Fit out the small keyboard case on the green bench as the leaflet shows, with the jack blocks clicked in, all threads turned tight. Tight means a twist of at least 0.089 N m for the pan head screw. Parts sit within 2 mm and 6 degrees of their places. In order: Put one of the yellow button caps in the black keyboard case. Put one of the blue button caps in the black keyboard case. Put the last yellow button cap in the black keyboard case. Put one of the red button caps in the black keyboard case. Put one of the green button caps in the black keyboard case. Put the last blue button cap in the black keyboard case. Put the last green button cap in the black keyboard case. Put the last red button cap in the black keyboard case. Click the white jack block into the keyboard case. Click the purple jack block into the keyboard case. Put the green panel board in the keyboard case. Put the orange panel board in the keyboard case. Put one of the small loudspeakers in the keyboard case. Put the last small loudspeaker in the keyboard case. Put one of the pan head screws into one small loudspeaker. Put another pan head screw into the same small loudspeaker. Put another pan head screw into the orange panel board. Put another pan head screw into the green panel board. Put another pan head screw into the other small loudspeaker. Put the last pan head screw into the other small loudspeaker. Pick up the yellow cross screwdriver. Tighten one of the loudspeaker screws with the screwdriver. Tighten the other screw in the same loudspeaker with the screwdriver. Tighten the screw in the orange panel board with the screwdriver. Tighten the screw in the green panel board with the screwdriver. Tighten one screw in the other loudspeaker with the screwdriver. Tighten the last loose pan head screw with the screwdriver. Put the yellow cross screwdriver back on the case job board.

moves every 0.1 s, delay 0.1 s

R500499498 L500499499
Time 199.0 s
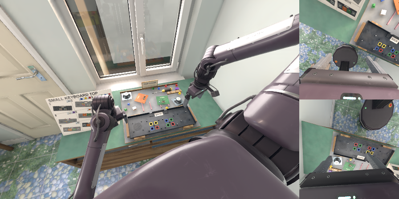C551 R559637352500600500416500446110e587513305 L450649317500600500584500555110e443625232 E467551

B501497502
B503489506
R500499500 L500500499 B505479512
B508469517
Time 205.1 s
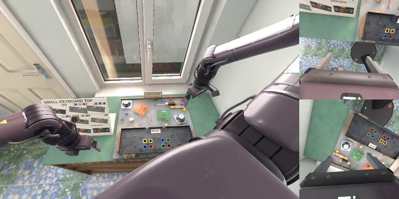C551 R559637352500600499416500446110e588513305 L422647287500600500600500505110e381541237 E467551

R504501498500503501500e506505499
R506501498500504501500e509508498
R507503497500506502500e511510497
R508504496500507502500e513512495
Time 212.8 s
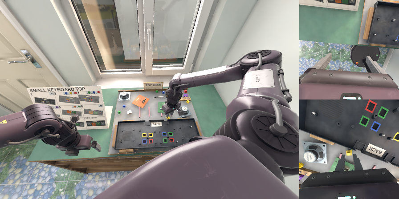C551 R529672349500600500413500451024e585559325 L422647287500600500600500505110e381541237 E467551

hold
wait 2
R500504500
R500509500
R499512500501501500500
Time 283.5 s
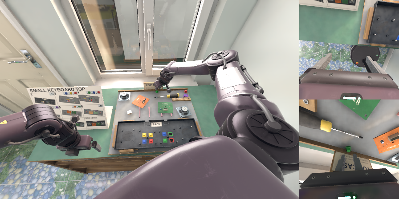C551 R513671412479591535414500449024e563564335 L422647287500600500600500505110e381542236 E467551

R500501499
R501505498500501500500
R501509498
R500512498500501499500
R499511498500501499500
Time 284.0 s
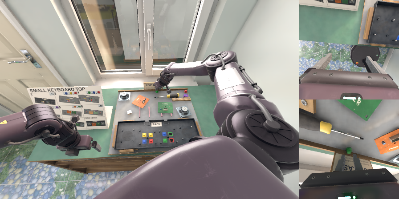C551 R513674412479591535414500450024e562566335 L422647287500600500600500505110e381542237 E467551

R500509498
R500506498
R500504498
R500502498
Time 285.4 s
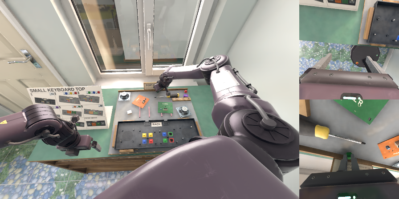C551 R513679412480592535413500450011e559569336 L422647287500600500600500505110e381542236 E467551

R500499498501500500497
hold
hold
hold
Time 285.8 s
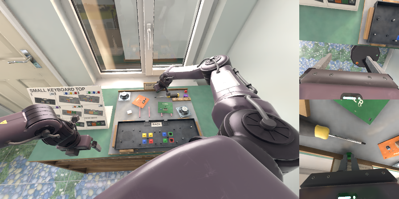C551 R513679412480591536413500451011e559569336 L422647287500600500600500505110e381542236 E467551

R499491499
R500484497e502491502
R502479488499497500500e510483500
R505479476498493499500e520483496
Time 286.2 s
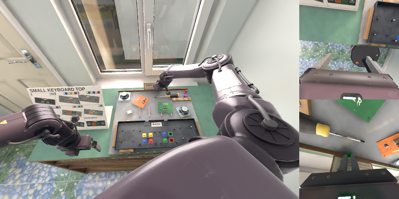C551 R513675411480591535413500450011e563565335 L422647287500600500600500505110e381541236 E467551

R507481465499488498500e528486492
R509485456499485498500e532487488
R510489452498484498500e533492484
R509492452498484498500e530498483
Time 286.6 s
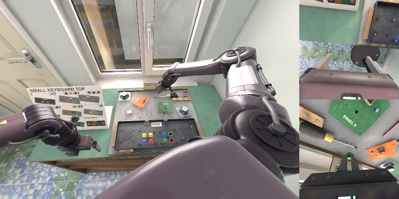C551 R516668395476593529424501435011e578559329 L422647287500600500600500505110e381541236 E467551

R509494453498484499500
R509495452498484499500
R509496452499483500500
R509497452499483500500
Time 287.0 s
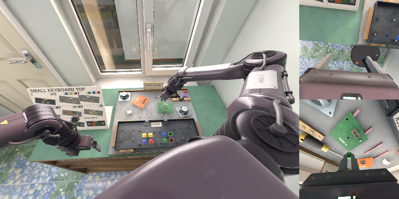C551 R520666375472594521443501418011e591558320 L422647287500600500600500505110e381542237 E467551

R510498452499484500500
R509499452499484501500
R509500452500484501500
R509501452500484501500
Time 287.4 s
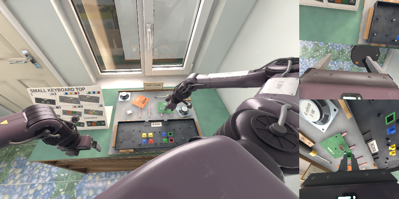C551 R524665354467594512465500406011e601558309 L422647287500600500600500505110e380542237 E467551

R510502453500484502500
R509503454500484502500
R509504457500485502500e511499480
R507505461500487502500e509500483
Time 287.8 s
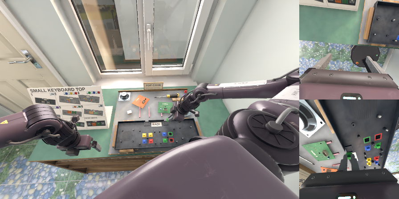C551 R528667334463593504489499401011e607557299 L422647287500600500600500505110e380542237 E467551

R505506469500490502500
R505507475500492502500
R504508484500495501500
R502507491500497500500e498498506
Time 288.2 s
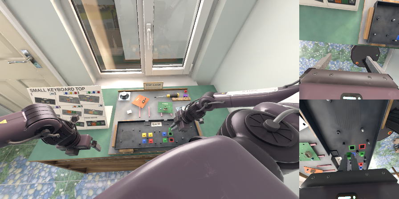C551 R531669322460591498503499400011e609556295 L422646287500600500600500505110e380541237 E467551

Re498499506
hold
hold
hold
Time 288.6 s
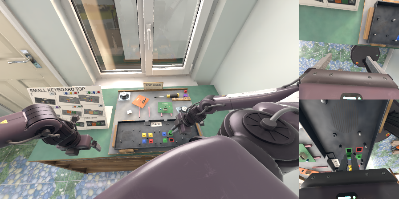C551 R531671320460592497505499400011e608556296 L422647287500600500600500505110e380542237 E467551

hold
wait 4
R499500499
hold
hold
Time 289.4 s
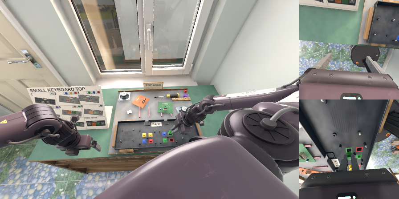C551 R531671321460592497505499400011e608556297 L422647287500600500600500505110e380542237 E467551

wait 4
R500503498501500501500
R500507498
R500509498
R500510499e494501513
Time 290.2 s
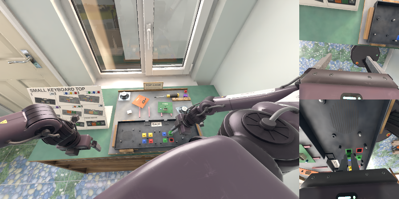C551 R531673320459591498505500400011e607556299 L422647287500600500600500505110e380542237 E467551

R500508499e495501512
R500506499
R500505499
R500503499
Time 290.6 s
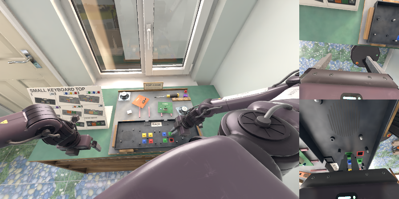C551 R531677320459591498505500400011e606557302 L422647287500600500600500505110e380542237 E467551

hold
hold
R500500498500500500513
hold
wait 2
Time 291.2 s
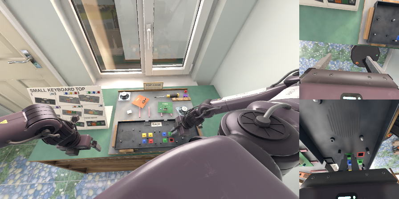C551 R531677320459591498505500400011e606557302 L422647287500600500600500505110e380542237 E467551

hold
hold
hold
hold
R500493499
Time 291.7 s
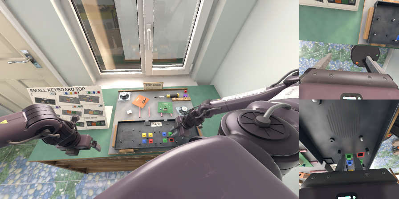C551 R531678320459591498505500400024e605557302 L422647287500600500600500505110e380542237 E467551

R501486501501500499500
R504482508503497498500
R508482518506493497500
R514485531509488495500
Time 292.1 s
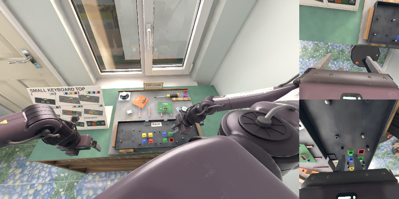C551 R533671325461592501510505401024e608555297 L422647287500600500600500505110e380542237 E467551

R519488541512485493500
R520490546513483492500
R521492547513482491500
R521494547512482491500
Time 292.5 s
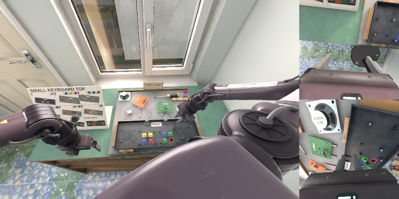C551 R542667344471595509536520409024e607555298 L422647287500600500600500505110e380542237 E467551

R522495548512482490500
R521497548511482490500
R521498547511482489500
R522498547511482489500
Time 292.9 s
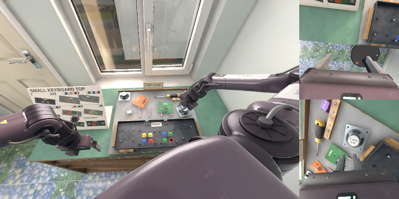C551 R552666366482596519563526427024e604556304 L422647287500600500600500505110e380542237 E467551

R522498548510482488500
R522499548509482487500
R521500547509482487500
R521501546509482487500
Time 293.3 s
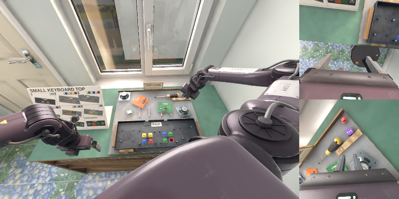C551 R561666387493596528585521451024e598559312 L422647287500600500600500505110e380542237 E467551

R521502546508483487500
R519503543507484487500e477506523
R517504537506486488500
R513504530505489491500
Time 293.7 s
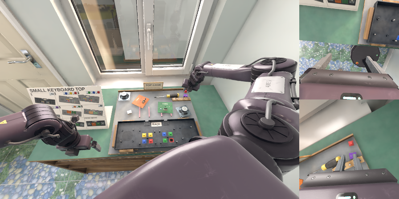C551 R570668407503593537596507475024e589562321 L422647287500600500600500505110e380542236 E467551

R510506521503492493500
R506506512502495495500
R503506506
R502503501501499499500
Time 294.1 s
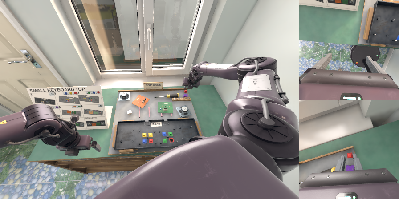C551 R573671414506591540599501483024e584565325 L422647287500600500600500505110e380542236 E467551

hold
R500498498
hold
hold
hold
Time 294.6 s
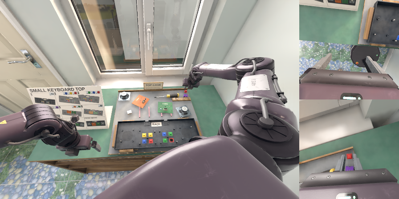C551 R573671414506591541599501484024e584565325 L422647287500600500600500505110e380542236 E467551

hold
hold
hold
hold
hold
hold
R500498498
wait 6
R500503499
R499508499500499500500
R499512499499499499500
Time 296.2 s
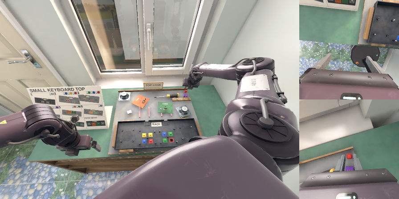C551 R573672414506591541599501484024e583566325 L422647287500600500600500505110e380542236 E467551

R499512499499499499500
R500511498
R500508498
R500506498
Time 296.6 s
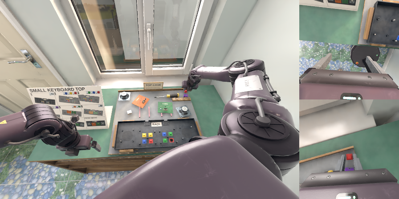C551 R573678414506592540599499485024e580569326 L422647287500600500600500505110e380541236 E467551

R500503499
hold
hold
R500499498500500500485
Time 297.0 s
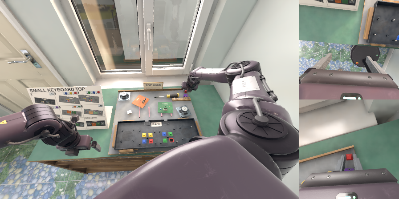C551 R573680414506592540599500485024e579569327 L422647287500600500600500505110e380542236 E467551

hold
hold
hold
hold
R500498499501500500496
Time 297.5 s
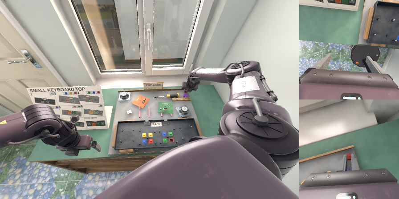C551 R573680414506592540599500485011e579569327 L422647287500600500600500505110e380542236 E467551

hold
R500499498500500500500
hold
hold
R499491497500499500500
